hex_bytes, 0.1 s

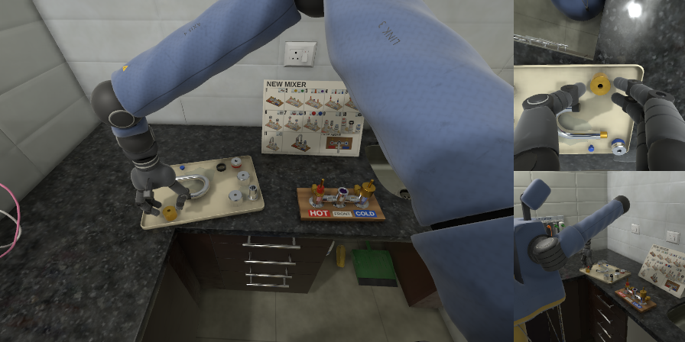R -282 560 420, -1 100 0, -99 -1 -13, 45, tips 0 -35 177, 15 33 178, -15 33 178. Base. Head -6 44. Camera 620, 0 70 72, 100 0 0

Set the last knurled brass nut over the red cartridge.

7FE800863800800800B45800800800800800800800800800800800800800800
